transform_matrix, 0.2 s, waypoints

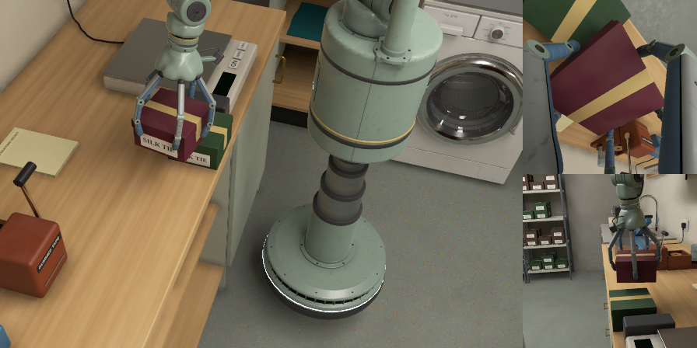R 410 393 152, 10 17 -98, 15 97 19, 136, tips 0 -81 192, 67 -22 192, 41 57 192, -42 58 192, -70 -23 192. Camera 46 1296 1014, 11 -69 -72, -97 -24 7
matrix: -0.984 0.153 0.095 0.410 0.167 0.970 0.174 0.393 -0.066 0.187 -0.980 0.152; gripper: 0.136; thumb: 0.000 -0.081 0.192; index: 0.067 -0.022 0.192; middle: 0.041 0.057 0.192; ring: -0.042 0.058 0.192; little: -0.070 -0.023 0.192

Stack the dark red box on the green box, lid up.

matrix: -0.994 0.068 0.080 0.391 0.082 0.981 0.177 0.341 -0.066 0.182 -0.981 0.151; gripper: 0.122; thumb: 0.000 -0.065 0.193; index: 0.045 -0.018 0.192; middle: 0.032 0.039 0.192; ring: -0.031 0.041 0.192; little: -0.045 -0.019 0.191
